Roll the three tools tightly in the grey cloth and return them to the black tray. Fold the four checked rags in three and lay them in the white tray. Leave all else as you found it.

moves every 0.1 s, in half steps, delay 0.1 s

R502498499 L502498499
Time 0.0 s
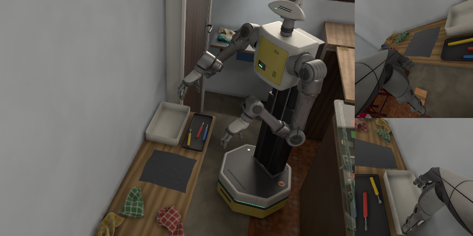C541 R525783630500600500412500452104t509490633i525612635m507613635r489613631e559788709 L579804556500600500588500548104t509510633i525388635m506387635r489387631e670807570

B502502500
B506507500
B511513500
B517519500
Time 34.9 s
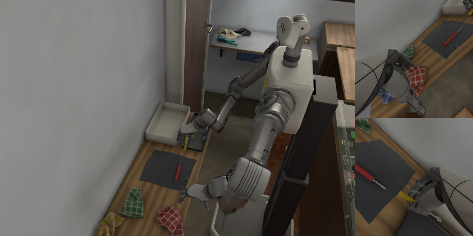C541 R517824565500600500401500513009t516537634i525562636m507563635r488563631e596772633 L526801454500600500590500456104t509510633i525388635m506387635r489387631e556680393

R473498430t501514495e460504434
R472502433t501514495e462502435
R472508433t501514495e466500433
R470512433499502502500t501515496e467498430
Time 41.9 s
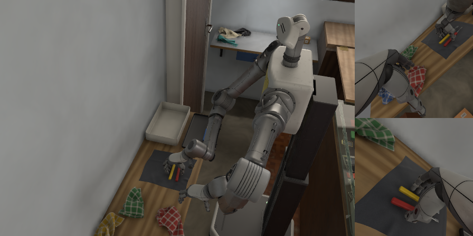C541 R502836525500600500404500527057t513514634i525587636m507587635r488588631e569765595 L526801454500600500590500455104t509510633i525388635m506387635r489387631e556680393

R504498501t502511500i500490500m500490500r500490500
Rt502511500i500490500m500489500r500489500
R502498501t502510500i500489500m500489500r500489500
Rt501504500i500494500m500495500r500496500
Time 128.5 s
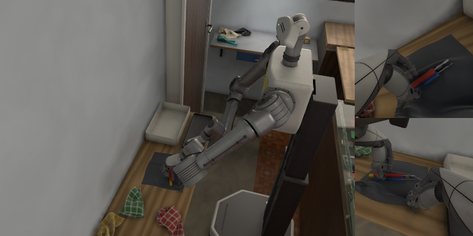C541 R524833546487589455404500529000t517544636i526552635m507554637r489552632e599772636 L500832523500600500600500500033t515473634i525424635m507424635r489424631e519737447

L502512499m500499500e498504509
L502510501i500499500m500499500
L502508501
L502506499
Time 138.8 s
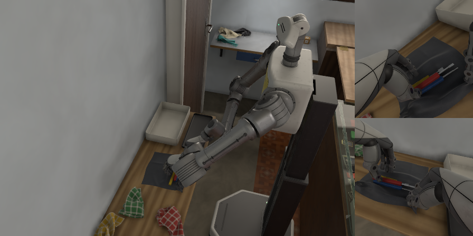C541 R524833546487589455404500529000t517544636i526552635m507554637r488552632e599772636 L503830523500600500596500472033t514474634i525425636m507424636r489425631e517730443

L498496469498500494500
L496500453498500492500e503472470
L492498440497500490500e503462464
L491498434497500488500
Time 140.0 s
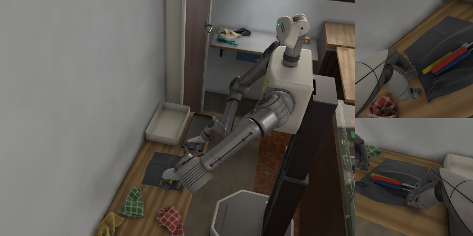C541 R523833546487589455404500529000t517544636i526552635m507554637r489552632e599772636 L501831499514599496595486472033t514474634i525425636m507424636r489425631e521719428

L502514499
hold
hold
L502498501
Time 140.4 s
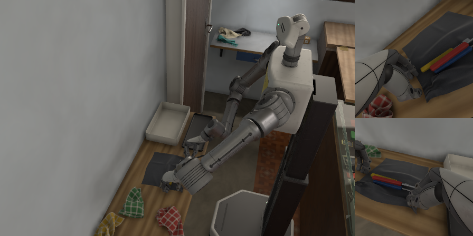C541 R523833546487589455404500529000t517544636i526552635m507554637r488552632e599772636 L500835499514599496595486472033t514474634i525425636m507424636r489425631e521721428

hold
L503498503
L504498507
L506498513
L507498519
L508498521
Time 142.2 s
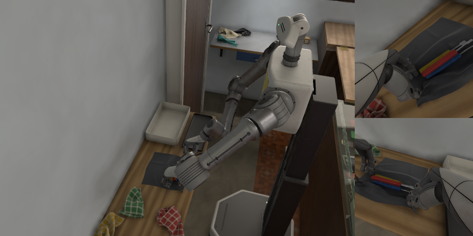C541 R522832546488591460404500529000t517544636i526552635m507554637r489552632e596771635 L503833505514599496595486472033t514474634i525425636m507424636r489425631e519722432

R494488500512500497500t501511496 L504486491
R492490500510500497500t501511496 L508486492501500504500
R492492500510500497500 L512486491502500508500
R494492500512500497500t501511497 L517488487503500512500
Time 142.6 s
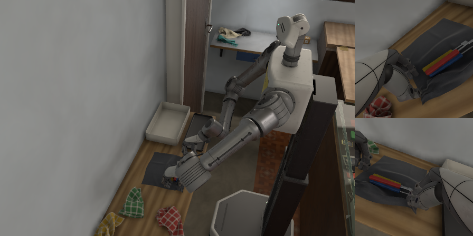C541 R521830546491594468404500529000t517544635i526552635m507554636r489552632e591770633 L503830503512599497595487472033t514474634i525425636m507424636r489425631e520720429

R494492500510500497500e472492489 L523488486504500515500
R491492498508500498500t501512497 L525488485505500519500
R492494500508500498500t501511497 L527490487506500523500e527520478
R492494502508500498500t501511496 L527492487506500523500
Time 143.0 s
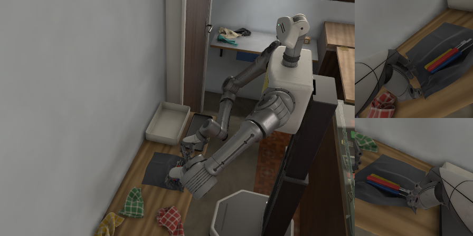C541 R518829546493597475404500529000t517544636i526552635m507554636r488552632e587769630 L507828500501600500596499472033t514474634i525425636m507424636r489425631e525723423

R494494502508500498500t501511496 L526494489505500519500
R496496501t501511496 L521494492504500515500
R498496501502500499500t501511497 L515496494504500514500
hold
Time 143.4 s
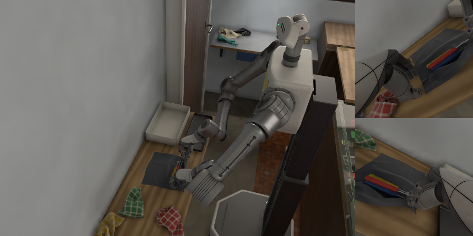C541 R517828547494598480404500529000t517544635i526552635m507554636r488552632e584768629 L511826497487599504595514472033t514474634i525425636m507425636r489425631e531727419

Rt501512497
Rt501511496 L502498501
Rt501511496
Rt501511496
R499498502497500497500t501511497
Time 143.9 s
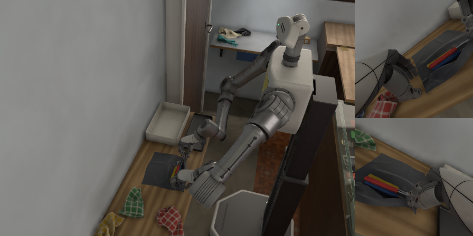C541 R516828547494598480404500529000t517544635i526552635m507554636r489552632e583768628 L511826497483599505595517472033t514474634i525425636m507425636r489425631e532728419

R495498503494500493500
R491500506492500492500t501512497
R487500507489502490500t501511496
R487500507489502489500t501511496
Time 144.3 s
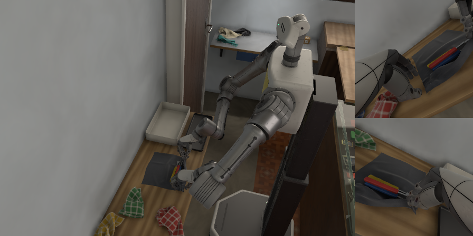C541 R515828547498597476404505529000t517544636i526552635m507554637r489552632e583767629 L512826496483599505595517472033t514474634i525425636m507425636r489425631e532728419

R488498509488500487500t501511496
R488498509488500487500t501511497
R487500507489502489500t501511497e482484509
R487500507491502488500e481484507
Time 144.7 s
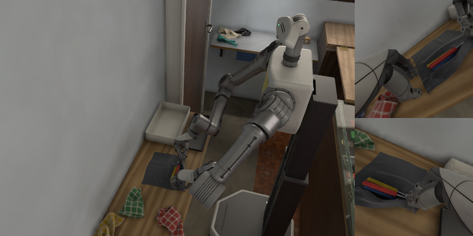C541 R512828548508594468406517528000t517544635i526552635m507554636r489552632e581765632 L512826496483599505595517472033t514474634i525425636m507425636r489425631e532728419

R487502507490502486500
R487502506490502484500
R487502506490502484500
R487506506490500486500
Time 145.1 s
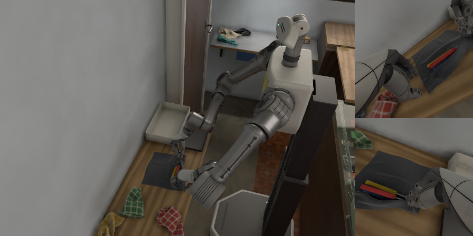C541 R510829549517590460409530528000t517544636i526552635m507554636r489552632e578762633 L512826496483599505595517472033t514474634i525425636m507425636r489425631e532728419

R489506507490502486500
R491504506493502489500
R495500503496500493500
hold
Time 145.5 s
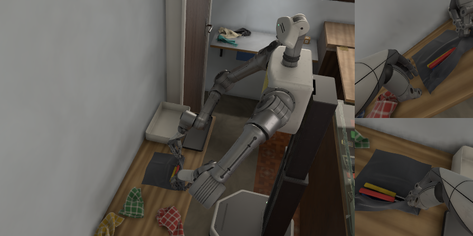C541 R507830550526585454412541526000t517544636i526552635m507554636r489552632e575760633 L511826496483599505595517472033t514474634i525425636m507425636r489425631e532728419

hold
hold
hold
R506496500
R512494499
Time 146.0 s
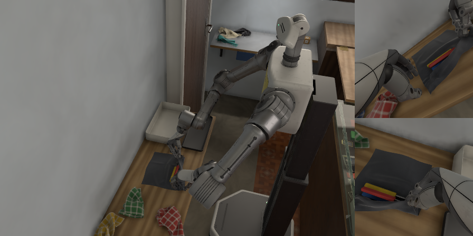C541 R507830550527584453413542526000t517544636i526552635m507554636r489552632e574759632 L512826496483599505595517472033t514474634i525425636m507425636r489425631e532728419

R516492498
R518492497
R522490496e502498506
R524490496
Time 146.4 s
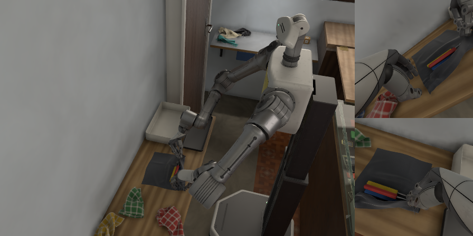C541 R509829549527584453413542526000t517544636i526552635m507554636r489552632e576760633 L512826496483599505595517472033t514474634i525425636m507425636r489425631e532728419

R524492496
R524496496
R523498494
R525500493498500499500
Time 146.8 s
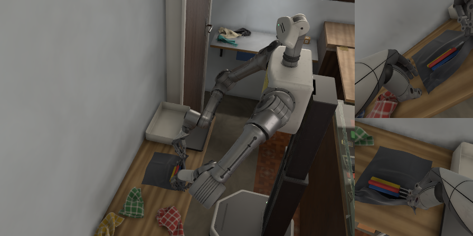C541 R514828548527584454413542526000t517544636i526552635m507554636r489552632e578760635 L512826496484599505595517472033t514474634i525425636m507425636r489425631e532728419

R529500492496502499500
R530502494496502501500
R530502494496502501500
R527502493496502501500
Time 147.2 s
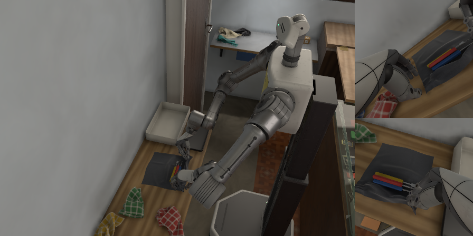C541 R520828546526583451413543526000t517544636i526552635m507554636r488552632e582763635 L512826496484599505595517472033t514474634i525425636m507425636r489425631e532728419

R521502494496502501500
R516500498e507502504
R510500499498500501500e501498504
R504500501
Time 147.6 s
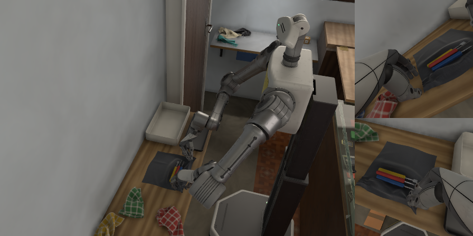C541 R524829544525582449413543526000t517544636i526552635m507554636r489552632e585765636 L512826496483599505595517472033t514474634i525425636m507425636r489425631e532728419

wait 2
Lt500498500i500499500m500498500r500498500
Lt501496500i499497500r500497501
Li499496501m499497501r500497501
Lt501496500m499497501r499497501
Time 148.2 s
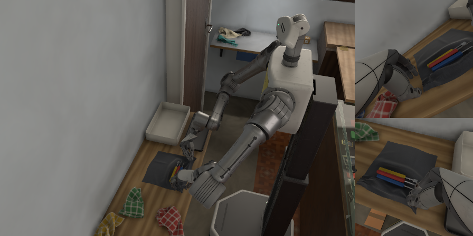C541 R524829544525582449413543526000t517544636i526552635m507554636r489552632e585765636 L512826496483599505595517472033t515472634i524424636m507423636r489423631e532728419

Li499496500m499497501r499497501
Li500496500m499497501r499497501
Lm499497501r499497501
Li500497500m500497501r499497500
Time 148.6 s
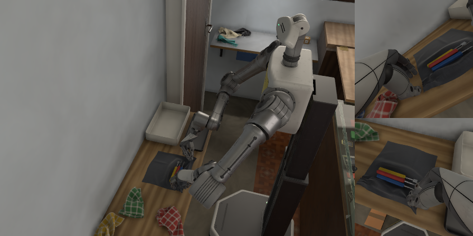C541 R524829544525582449413543526000t517544636i526552635m507554636r489552632e585765636 L512826496484599505595517472034t515468634i523418637m505419637r488419633e532728419

Li500496500m500497501r499497500
Lm500496501r499497500
Li500496500r499497500
Li500496500m500496501r500497500
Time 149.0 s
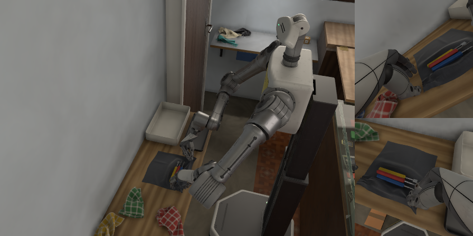C541 R524829544525582449413543526000t517544636i526552635m507554636r489552632e585765636 L512826496483599505595517472037t515468634i523414637m505415639r487415633e532728419

Lm500496501r500497500
Li500496500r500497500
L506498507506502498500m500496500r500497500
L512498513512502499500i500496500m500496500r500497500
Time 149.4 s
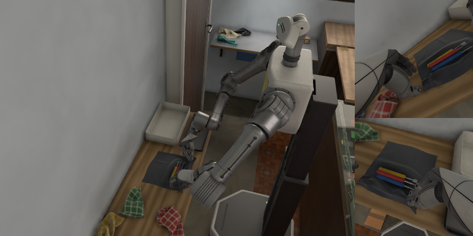C541 R524829544525582449413543526000t517544636i526552635m507554636r489552632e585765636 L512826496483599505595517472042t515468634i523410637m505411640r486411633e532728419

R502496501 L517500518518502497500t500499500i500496500m500496500r500497500
L523502523524504496500m500496500r500497500e509504494
L524502527526506495500i501496500m500496500r499497500
R502498501 L525502531528506495500m500496500r499497500
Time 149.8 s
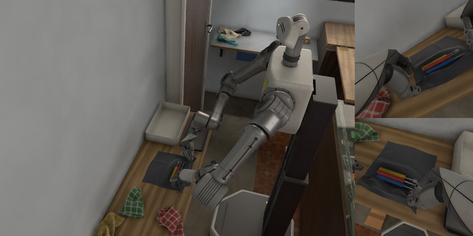C541 R524828544525582449413543526000t517544636i526552635m507554636r489552632e585765636 L515826501486597518594519473046t516468634i523405637m505406640r486408633e534729417

R504496501 L525502533528506495500t500501500i500496500m500496500r500497500
L524502535526506495500i500496500m500496500r500496500
R502496501 L522504536524506496500m500496500e506518507
R503496503 L517504535519504495500i500496500m500496500r500497500
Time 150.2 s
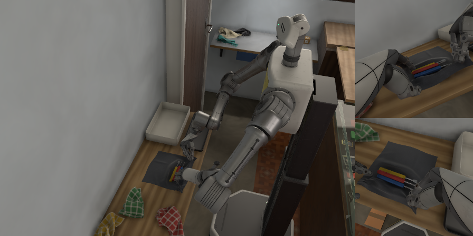C541 R524828544525582449413543526000t517544636i526552635m507554636r489552632e585765636 L520827508491592537594520472052t515468634i524400637m505400640r486404633e538732416

L516504535514502496500m500496500r500496500
R502496501 L514504536512502497500i500496500m500496500
L512506536510502497500i500496499m500496500r500496500
L512508538508502498500i501497499m500496500r500496500e494524524
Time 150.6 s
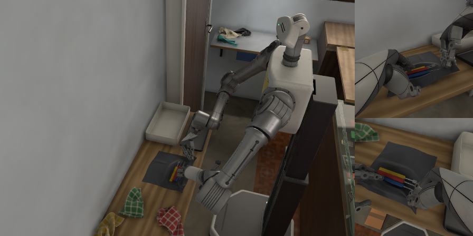C541 R525828545525582449413543526000t517544636i526552635m507554636r489552632e585764637 L523828516495588548594521472057t515469634i524395637m505395640r486399633e539737419

R502496501 L512512538508502498500t500501500i501497500m500496500e500530523
L513512540508502498500i500497499m500496500r499496499e516536514
R504496501 L512512538506502498500i500497499m500496499e518536514
R504496501 L512510536506502498500i500497499m500496499r499496499e509530520
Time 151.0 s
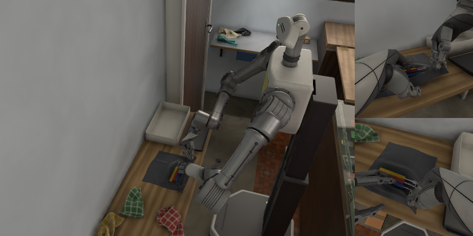C541 R524827545525582449413543526000t517544636i526552635m507554636r489552632e585764637 L526831525497585553594521472062t515469634i525391636m505390640r486395633e540744423

L511512532506500498500i500497499m500496499r500496499e511528518
L508510529504500499500i500497499m500496499e520530511
R502498501 L508508523i500497499m500496499r500496499e519526508
L506504515502500501500i500497499m500496499
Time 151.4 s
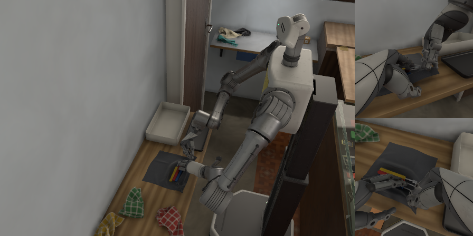C541 R525827545525582449413543526000t517544636i526552635m507554637r488552632e585764637 L527834532499583556594520472067t515470634i525387634m505385638r485390632e543750426

L505502511i500497499m500496499r500497499
Li501497499m500496499r500497499
R502498501 Li501497499m500496499r500497499
Lm500496499r500497499
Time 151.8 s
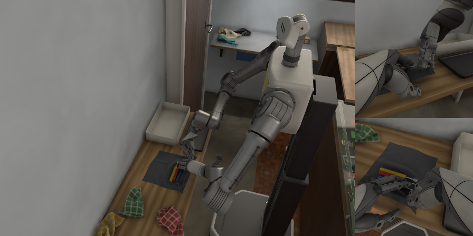C541 R525827545525582449413543526000t517544636i526552635m507554637r489552632e585764637 L528835535499582557594521472072t515470634i525383633m505380637r485386631e545753427

Li500498499m500496499r499497499
Lm500496499r499497499
Li500498499m500496499r500497499
Li500497499m500496499r500497499
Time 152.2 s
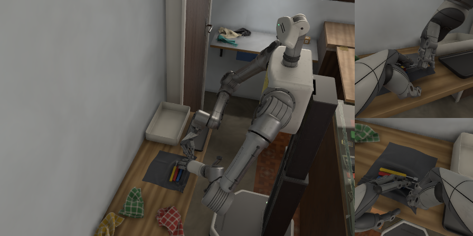C541 R525827545525582449413543526000t517544636i526552635m507554637r489552632e585764637 L528835535499582557594521472075t515470634i526381632m505375636r484382629e545753427

Li500497499m500496499r500497499
Lm500496499r500497499
Li500499500m500496499r500497499
Li500499500m500496499r500497499
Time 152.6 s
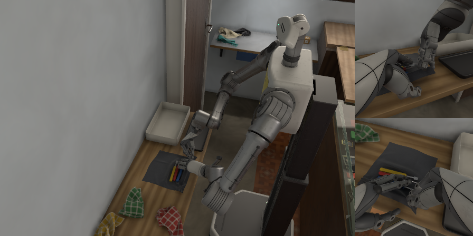C541 R525827545525582449413543526000t517544636i526552635m507554637r489552632e585764637 L528835535498582557594521472080t515470634i526377631m505370635r484378628e545753427

Li500499499m500496498r499497499
Lm500496498r499497499
Lm500497498r500497499
Li500497499m500497498r500497498
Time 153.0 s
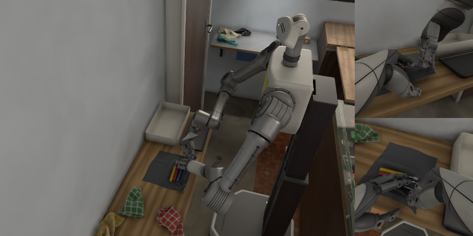C541 R525827545525582449413543526000t517544636i526552635m507554637r489552632e585764637 L528835535499582557594521472083t515470634i526377630m505364633r483375627e545753427

Li500497498m500497498r500497498
Li500499499m500497498r500497498
Li500499499m500497498r500497498
Li500498499m500497498r500497498
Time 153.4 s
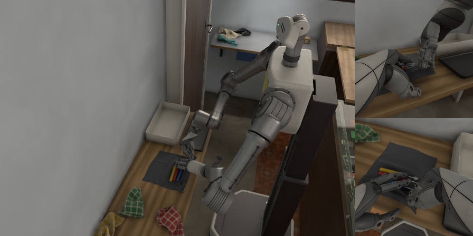C541 R525827545525582449413543526000t517544636i526552635m507554637r489552632e585764637 L528835535498582557594521472085t515470634i526377630m505360630r484370624e545753427

Li500498499m500497498r500497498
Lm500497498r499497498
Lm500497498r499497498
Lm500497498r500497498
Lt500501500m500497498r500497498
L501500502499500502500m500497498r500497498
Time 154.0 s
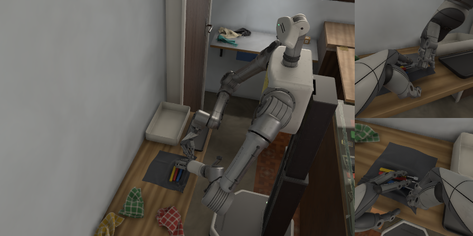C541 R525827545525582449413543526000t517544636i526552635m507554637r489552632e585764637 L528835535499582557594521472088t515470634i526377631m505354626r483364620e545753427

L499500504497500503500t500502500m500497498r500497498
L497502505495498505500t500502500m500497498r500497498
L494502508495498505500t500502500m500497498r500497498
L494500508497500503500t500502500i500499499m500497498r499497498
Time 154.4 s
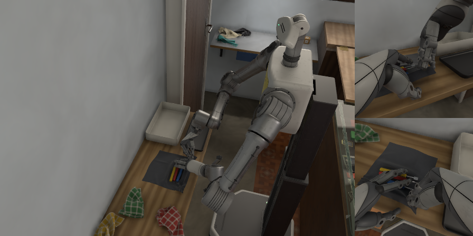C541 R525827545525582449413543526000t517544636i526552635m507554637r489552632e585764637 L527835535496583555593523473092t515472634i526377631m505351624r483361618e545754428

L489498507499500502500t500503500m500497498r499497498
L487500506m500497497r500497498
L483500505t500502500i500498499m500497497r500497498
L479500506i500498499r500497498
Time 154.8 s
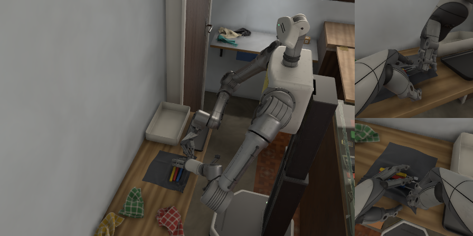C541 R525827545525582449413543526000t517544636i526552635m507554637r489552632e585764637 L524835536495584554593524472094t514474634i525381632m505347621r482357616e544754429

L479500506i500498499r500497498e485496512
L481500505i500498499r500497498
L486500504i500498499r500497498
Li500498499
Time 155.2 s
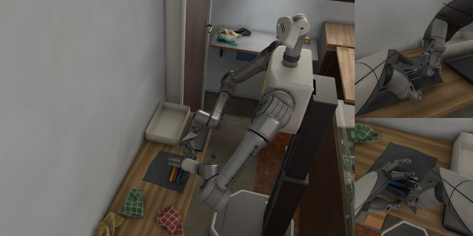C541 R525827545525582449413543526000t517544636i526552635m507554637r489552632e585764637 L519835538495584554593524472095t514475634i525382633m505345619r482353613e541753431

L501500502i500498499r500498498
Li500498499r500498498
Li501498499
L502500499i501498499
L499500496i500498499
